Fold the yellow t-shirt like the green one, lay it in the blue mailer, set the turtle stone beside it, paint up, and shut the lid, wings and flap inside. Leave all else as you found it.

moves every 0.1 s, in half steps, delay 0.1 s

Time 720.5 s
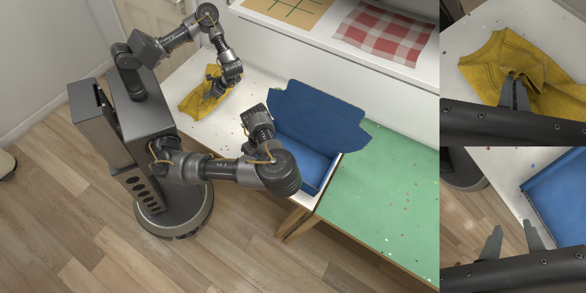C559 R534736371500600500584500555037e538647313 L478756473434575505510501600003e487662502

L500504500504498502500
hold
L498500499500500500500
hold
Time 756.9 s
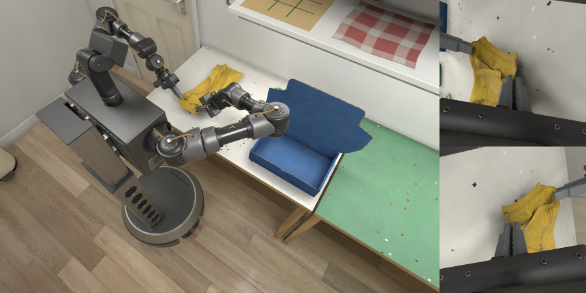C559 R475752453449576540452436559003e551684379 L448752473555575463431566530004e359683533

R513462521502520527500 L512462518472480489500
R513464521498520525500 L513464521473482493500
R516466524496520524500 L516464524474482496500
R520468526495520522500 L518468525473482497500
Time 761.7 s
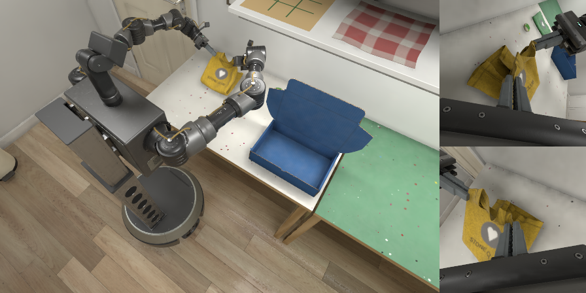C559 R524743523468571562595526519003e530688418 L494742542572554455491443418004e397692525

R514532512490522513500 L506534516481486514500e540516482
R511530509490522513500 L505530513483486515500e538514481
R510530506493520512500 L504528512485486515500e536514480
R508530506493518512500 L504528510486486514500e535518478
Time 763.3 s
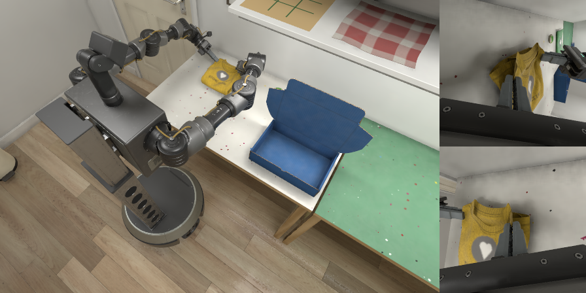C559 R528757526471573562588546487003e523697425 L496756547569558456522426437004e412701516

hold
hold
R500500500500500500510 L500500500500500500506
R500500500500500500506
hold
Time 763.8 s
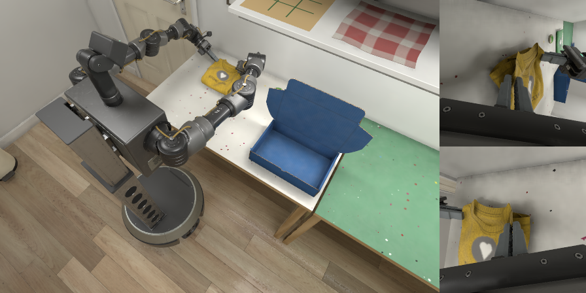C559 R528757526471573562588546487009e523697425 L496756547569558456522426437010e412701516

L500500500500500500497
hold
hold
L500498500500500500505
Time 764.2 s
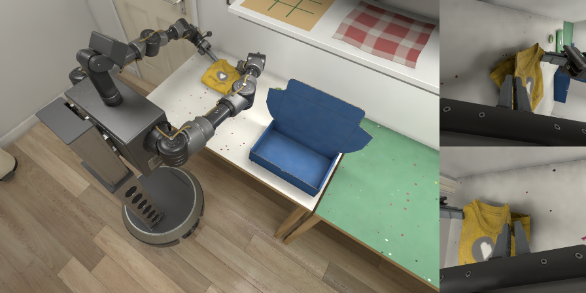C559 R528757526471573562588546487009e523697425 L496756547569558456522426437004e412701516

hold
hold
hold
R501498498500500500512 L498500499500500500511
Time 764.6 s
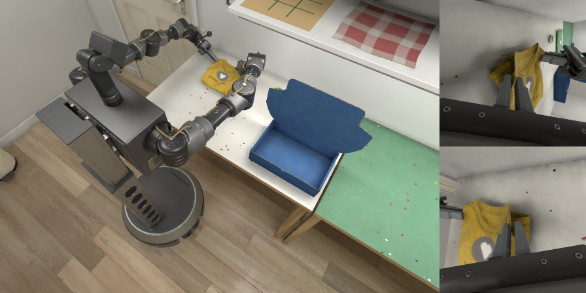C559 R528757526471573562588546487009e523697425 L496756547569558456522426437015e412701516

R501496498 L497498501
R503494497 L494496504503502499500
R506490496 L491492505505502498500
R509488495501498498500 L489492506507504499500
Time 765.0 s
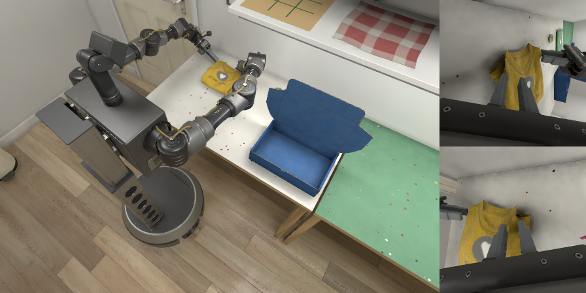C559 R528756525471573562588546487021e524696424 L495756547569558457521427435020e411700517

R507488494 L491490507507506499500
R507490494498498499500 L491492505510506498503
R509490495498498499500 L491490505510506498500
R506488496499498497503 L489490506510508498500
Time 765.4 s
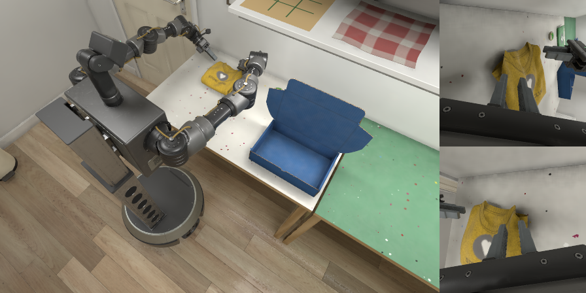C559 R530754524471574561589545488021e524694424 L493754549568560458517431430023e408697519

R507488494 L488490508512508498500
R507488494501498498500 L490492504512508498500
R507488494 L492492503512508496500
R506490496499498497500 L492492503512510496500
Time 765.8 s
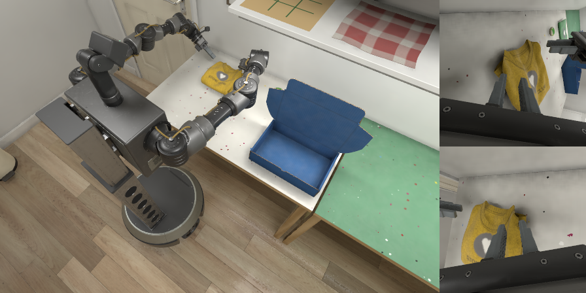C559 R532752523471574561589544489024e525692424 L491752550567562459511436424023e406695521

R506492496499498497500e501488498 L492490503514510497500
R504492495499496497500e503486499 L495490502514510497500
R504492495 L496490498514510497500
R502492496501496498500 L496492498516512498503
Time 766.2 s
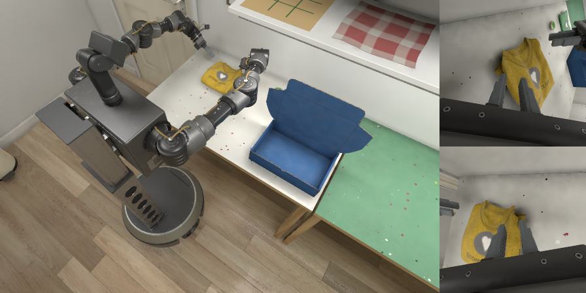C559 R533750522471575559590542490024e526690423 L490750550565565460504444417023e404692522

R500494496502496496500 L496490498519514497500
R500494494500496496503 L495492496519516497500
R501494492500496496500 L495490496520516498500
R499494493500496496500 L493490495520516498500
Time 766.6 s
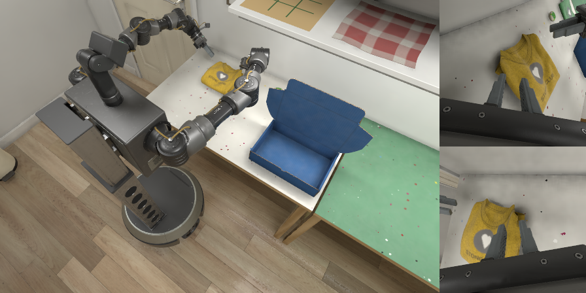C559 R533749521472576559592540493027e527689422 L489748550562569462494456410026e402688523

R498494490500496496500 L493492495520518498500
R496492490500494496500 L494490493523520497500
R496492490502494494500 L494490493523522497500
R496494488502494494500 L492490492525522497500
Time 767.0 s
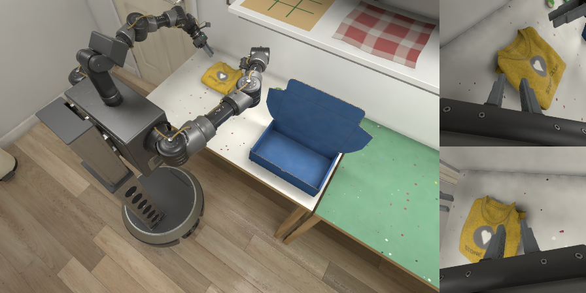C559 R532747519472577558593536497027e529688420 L487747549559573465480471406026e399683524

R495494487500494494500 L493490491524522499500
R495492487500494494500 L491490490524524499503
R493494486500494494500 L490490492525526497500
R493496486500494494503 L490490492525526497500
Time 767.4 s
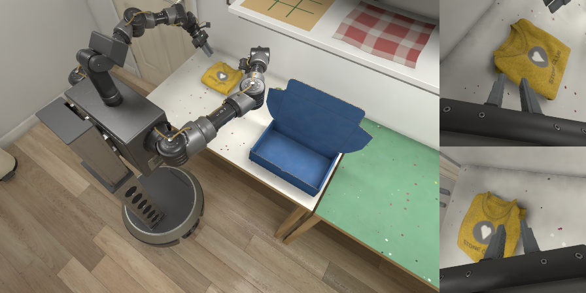C559 R531746516473578557595531501027e532687416 L486744547554579470462491408029e397677524

R493494486500492494500 L491492490526528500500
R491494485500492494500 L491490490526528500500
R492496484500492494500 L491492490526530500500
R492496484500492494500 L491492490524530499500
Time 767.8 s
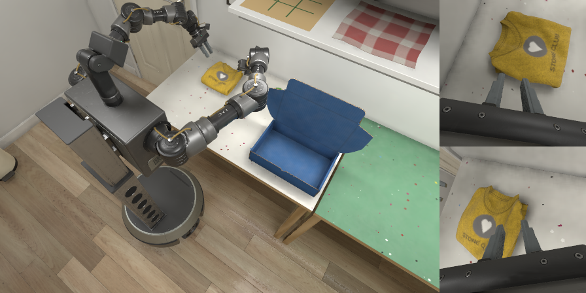C559 R529745513474578556596527506030e535686413 L484743545549583474446505416029e397671524

R491496485500492494500 L492494488523530501500
R491496485500492494500 L490494487523530501500
R491496485501492492500 L490494487523532501500
R491496485501494492500 L490494487523532501500
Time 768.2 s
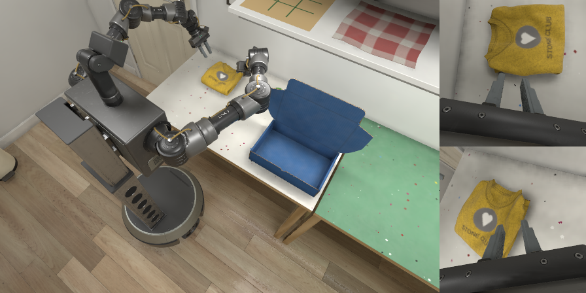C559 R527744510475579555597522512030e537685410 L482742542542588478427519435029e397665522

R489498485500494494500 L492494488523532503500e506482492
R491498485500492494500 L491496490523532503500e505488493
R490500487500492494500 L491498490521532502500e507490494
R490500487500492494500 L491498490518532503500e505490493
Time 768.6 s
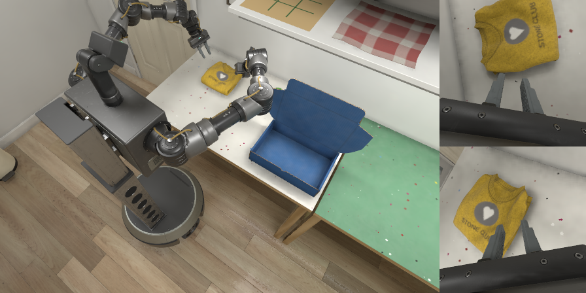C559 R526744508476580555597518517030e538684408 L480741540537591483415526454029e398662520

R490500487502492494500 L490500487518532503500
R490500487502492494500 L493500486518530503500
R490500487500494494500 L493500486518532503500e508488492
R488500486500494494500 L494500484518532503500e508490492
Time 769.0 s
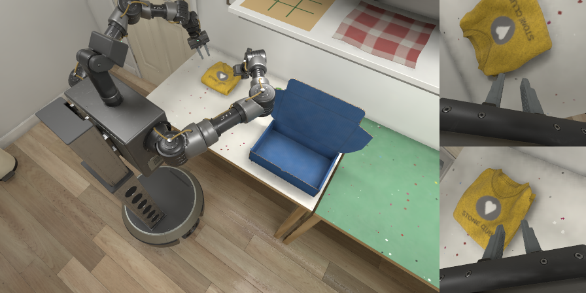C559 R524744505477581554597512522030e540683405 L479741537531594488406529482029e400659519

R488500486500492494500 L494502484516532504500e508492492
R489500489500494494500 L494500489514526504500e507494494
hold
L499500497502504501500
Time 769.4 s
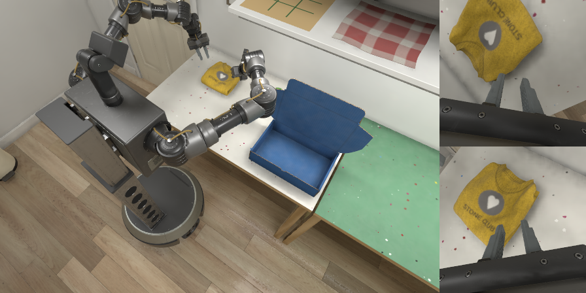C559 R522744503478581554596509525030e541683404 L478741535528596491404528498029e400658518

R500500500
R500500500500498500500
hold
hold
R496500494501498498500 L499500493506512500500
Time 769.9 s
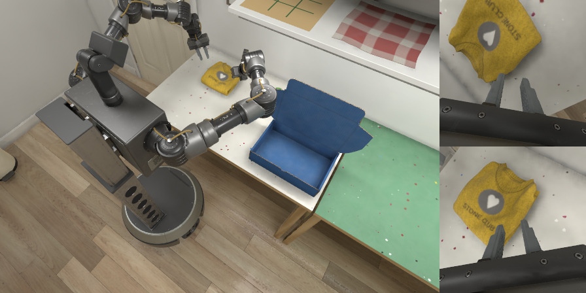C559 R522744503478581554596509526030e541683404 L478741535527596491404527498029e401658518

R491500490502496496500 L496500488512524503500
R488498486502494494500 L496498483514528504500e504494495
R488498486500494494500 L494498482514528504500
R488500486500494494500 L494502482514528504500
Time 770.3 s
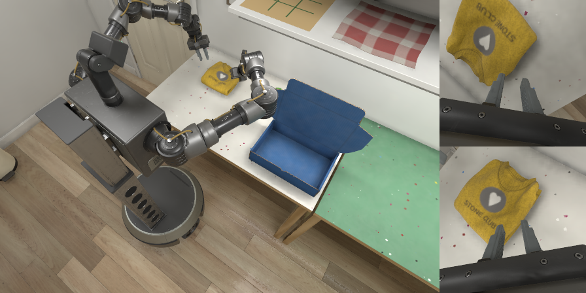C559 R520744501478581554595506529030e542682402 L477741533525597494404525515029e401656517

R488500488500494494500 L495502485513528505500
R490500487500494494500 L498502484513528505500
R490500487500492494500 L499500482513530505500e509498493
R489500489502492494500 L498502484511530505500
